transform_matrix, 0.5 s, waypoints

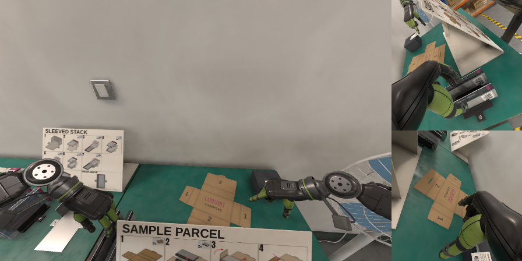R 389 -251 113, 6 13 -99, 40 91 14, 71, tips 16 -12 123, 16 104 124, 6 44 74, -10 40 66, -21 39 60. L 298 292 131, -13 0 -99, 4 100 -1, 39, tips 15 -20 124, 24 -74 125, 6 -74 125, -10 -40 66, -22 -39 60. Base. Camera 111 2 588, 86 2 -50, 2 -100 0
right matrix: -0.917 0.395 0.059 0.389 0.400 0.907 0.131 -0.251 -0.002 0.144 -0.990 0.113; gripper: 0.071; thumb: 0.016 -0.012 0.123; index: 0.016 0.104 0.124; middle: 0.006 0.044 0.074; ring: -0.010 0.040 0.066; little: -0.021 0.039 0.060
left matrix: -0.991 0.038 -0.129 0.298 0.039 0.999 -0.001 0.292 0.129 -0.006 -0.992 0.131; gripper: 0.039; thumb: 0.015 -0.020 0.124; index: 0.024 -0.074 0.125; middle: 0.006 -0.074 0.125; ring: -0.010 -0.040 0.066; little: -0.022 -0.039 0.060
base: 0.000 0.000 0.000

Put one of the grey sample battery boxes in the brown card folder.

right matrix: -0.917 0.395 0.059 0.388 0.400 0.907 0.132 -0.251 -0.002 0.144 -0.990 0.113; index: 0.016 0.106 0.123
left matrix: -0.991 0.047 -0.129 0.302 0.047 0.999 0.001 0.296 0.129 -0.006 -0.992 0.107; gripper: 0.027; thumb: 0.015 -0.026 0.124; index: 0.024 -0.068 0.125; middle: 0.006 -0.067 0.125; little: -0.021 -0.039 0.059
